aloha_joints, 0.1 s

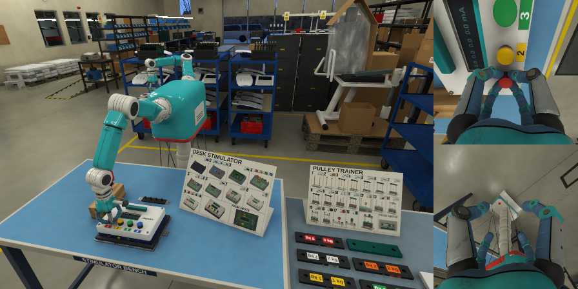R joints 110 93 -93 119 -66 90 45, 359 -360 322, -1 0 -100, -100 -1 1, 72, tips 0 -43 123, 43 0 123, 0 43 123, -43 0 123. L joints 29 121 -110 84 -13 37 54, 37 757 82, 3 -1 -100, -72 70 -3, 15, tips 0 14 121, 14 0 121, 0 -15 121, -15 0 121. Torso joints 552. Base. Camera -577 1371 800, 22 -86 -45, -97 -23 -2
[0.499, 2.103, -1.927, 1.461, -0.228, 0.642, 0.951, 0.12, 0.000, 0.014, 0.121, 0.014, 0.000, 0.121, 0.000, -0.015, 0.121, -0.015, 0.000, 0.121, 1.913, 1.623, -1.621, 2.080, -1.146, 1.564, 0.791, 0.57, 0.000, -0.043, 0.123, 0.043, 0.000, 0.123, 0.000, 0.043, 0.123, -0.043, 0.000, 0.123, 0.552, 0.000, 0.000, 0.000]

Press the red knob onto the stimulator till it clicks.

[0.502, 2.079, -1.940, 1.445, -0.209, 0.636, 0.937, 0.00, 0.000, -0.013, 0.100, -0.023, 0.000, 0.085, 0.000, 0.023, 0.086, 0.023, 0.000, 0.087, 1.915, 1.619, -1.620, 2.080, -1.144, 1.566, 0.797, 0.57, 0.000, -0.043, 0.123, 0.043, 0.000, 0.123, 0.000, 0.043, 0.123, -0.043, 0.000, 0.123, 0.552, 0.000, 0.000, 0.000]
